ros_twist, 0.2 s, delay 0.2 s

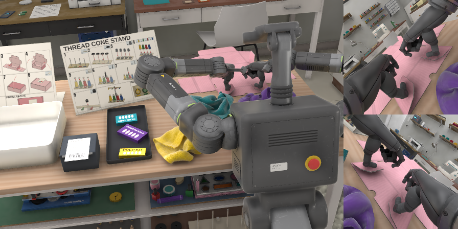R 631 -67 17, 18 24 -95, 80 52 29, 29, tips 16 16 107, 16 78 107, 6 44 74, -10 40 66, -21 39 59. L 623 24 28, 23 -18 -95, -87 41 -29, 29, tips 17 -17 107, 16 -78 108, 6 -44 74, -10 -40 66, -22 -39 60. Base. Camera -812 390 856, 83 -5 -56, -10 -99 -5

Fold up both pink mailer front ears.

right_twist: {linear: {x: 0.003, y: -0.018, z: 0.043}, angular: {x: -0.05, y: -0.06, z: 0.01}}
right_gripper: {position: 0.031}
right_thumb: {thumb_x: 0.000, thumb_y: 0.000, thumb_z: 0.000}
right_index: {index_x: 0.000, index_y: 0.000, index_z: 0.000}
right_middle: {middle_x: 0.000, middle_y: 0.000, middle_z: 0.000}
right_ring: {ring_x: 0.000, ring_y: 0.000, ring_z: 0.000}
right_little: {little_x: 0.000, little_y: 0.000, little_z: 0.000}
left_twist: {linear: {x: -0.003, y: 0.011, z: 0.038}, angular: {x: 0.07, y: -0.04, z: -0.02}}
left_gripper: {position: 0.030}
left_thumb: {thumb_x: 0.000, thumb_y: 0.000, thumb_z: 0.000}
left_index: {index_x: 0.000, index_y: 0.000, index_z: 0.000}
left_middle: {middle_x: 0.000, middle_y: 0.000, middle_z: 0.000}
left_ring: {ring_x: 0.000, ring_y: 0.000, ring_z: 0.000}
left_little: {little_x: 0.000, little_y: 0.000, little_z: 0.000}
cmd_vel: {linear: {x: 0.000, y: 0.000}, angular: {z: 0.00}}
